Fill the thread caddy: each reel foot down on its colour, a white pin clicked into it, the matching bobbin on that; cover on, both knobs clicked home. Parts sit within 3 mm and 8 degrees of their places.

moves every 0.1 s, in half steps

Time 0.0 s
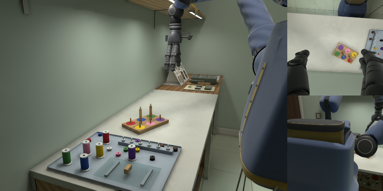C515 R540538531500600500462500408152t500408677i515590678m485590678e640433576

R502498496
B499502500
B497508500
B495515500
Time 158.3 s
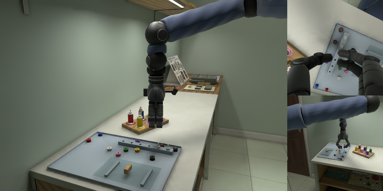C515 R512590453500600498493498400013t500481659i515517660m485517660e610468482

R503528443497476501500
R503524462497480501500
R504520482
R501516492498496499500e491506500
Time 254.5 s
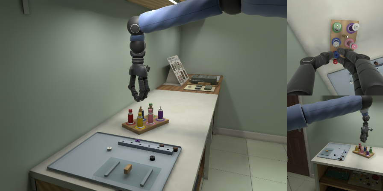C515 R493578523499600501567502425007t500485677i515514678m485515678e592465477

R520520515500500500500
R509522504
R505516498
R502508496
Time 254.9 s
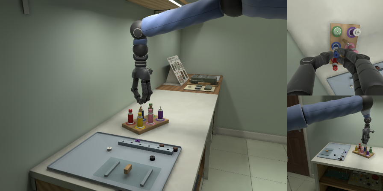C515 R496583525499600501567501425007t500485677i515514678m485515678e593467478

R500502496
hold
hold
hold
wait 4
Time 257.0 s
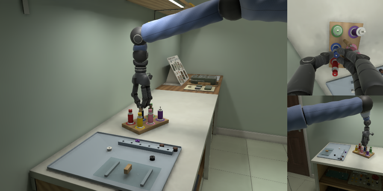C515 R496590525499600501567501425007t500485677i515514678m485515678e592470478

R502496496
hold
R501496498
hold
hold
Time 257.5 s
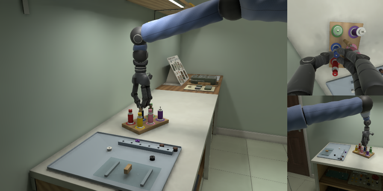C515 R496589525499600501567501425007t500485677i515514678m485515678e592470478

hold
Rt500504498i500498499m500497499
Rt500501500i500499500m500499500
Rt500499500i500501500m500501500
Rt500497500i500502500m500503500
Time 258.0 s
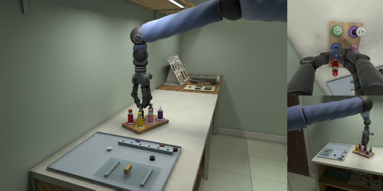C515 R496589525499600501567502425009t500484677i515515678m485516678e592470478

Rt500496500i500504500m500504500
Rt500496500i500504500m500504500
Rt500496500
Rm500501500
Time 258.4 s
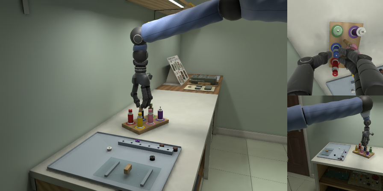C515 R496589525499600501567501425018t500479677i515519678m485520678e592471478

Ri500501500
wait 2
R502482496
R502468496
R501454492500506500500
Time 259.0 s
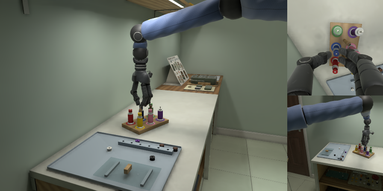C515 R496586525499600501566502425019t500478677i515520678m485520678e592469478

R500452485497514497500t500499500i500502500m500501500
R497456466493524495500
R494466445492532494500
R496480429492536494500
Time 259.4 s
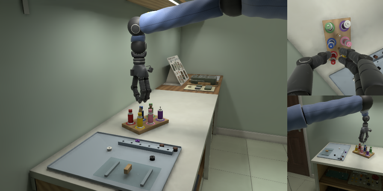C515 R495578517501600497551497414021t500477677i515521678m485521678e592467478

R496488420490536493500
R496496415489538495500e487508499
R493502412489538495500e488498497
R495508408486538496500e495494498
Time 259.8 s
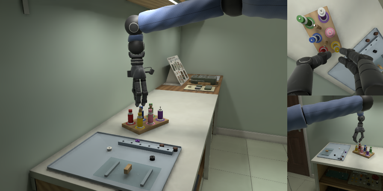C515 R493578500503599489526489404021t500477677i515521678m485521678e593467478

R495510406486538498500
R495514408487538499500
R496518411487538499500
R496522411487538501500
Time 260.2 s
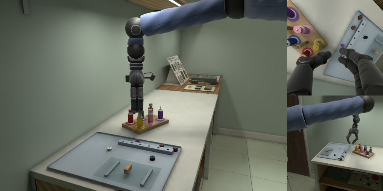C515 R492582481500598481499481402021t500477677i515521678m485521678e596469479

R497524411486538503500e522536510
R497526418486538503500e526532509
R497528427488536503500
R498530445488532503500
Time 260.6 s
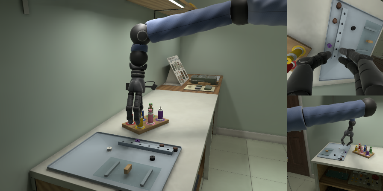C515 R491588465493596474474473407021t500477677i515521678m485521678e602475481

R499530462489528504500e530544511
R500524480494516504500e517536505
R501518492497506503500
R502510496
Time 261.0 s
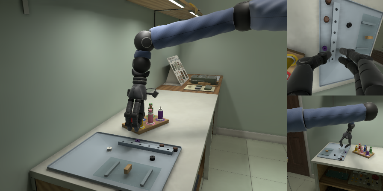C515 R490593462489595471465469411021t500477677i515521678m485521678e605481482

R501502498
hold
hold
hold
R500510500
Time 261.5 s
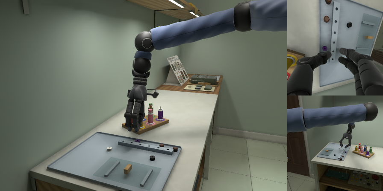C515 R490594462489595471465469412021t500477677i515521678m485521678e606482482

R500522500
R501536498
R503538499
R503534499
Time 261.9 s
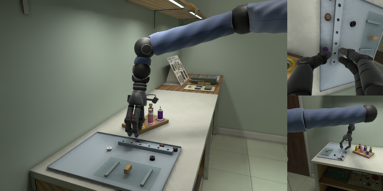C515 R490600462489595471466469412021t500477677i515521678m485521678e604485482

R501524498
R501514498
R502508496
hold
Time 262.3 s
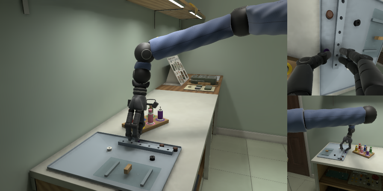C515 R490605462489595471466469412021t500477677i515521678m485521678e604487482

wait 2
R501498498
R501500498
Rt500499500
R501500498
R498500499
